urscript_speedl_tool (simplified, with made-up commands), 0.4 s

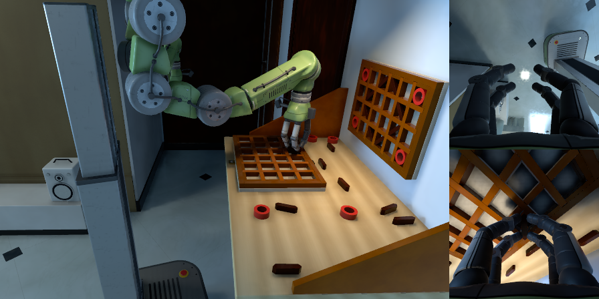R 237 391 874, -1 100 1, 68 0 73, 7, tips 19 -11 146, 18 12 146, -18 12 146, -18 -11 146. L -234 387 1400, 1 100 0, 11 0 -99, 30, tips 18 23 147, 18 -23 147, -18 -23 147, -18 23 147. Base. Camera 445, 1 43 90, 100 -1 0

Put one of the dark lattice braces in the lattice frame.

right: speedl(in_tool([-0.001, -0.002, 0.004, 0.00, 0.00, 0.00]), a=5)
right: rq_move(255)
right: set_thumb([0.000, 0.000, 0.000])
right: set_index([0.000, 0.000, 0.000])
right: set_middle([0.000, 0.000, 0.000])
right: set_ring([0.000, 0.000, 0.000])
left: speedl(in_tool([-0.001, -0.001, -0.001, 0.00, 0.00, 0.00]), a=5)
left: rq_move(195)
left: set_thumb([0.000, 0.000, 0.000])
left: set_index([0.000, 0.000, 0.000])
left: set_middle([0.000, 0.000, 0.000])
left: set_ring([0.000, 0.000, 0.000])
set_base([0.000, 0.000, 0.000])
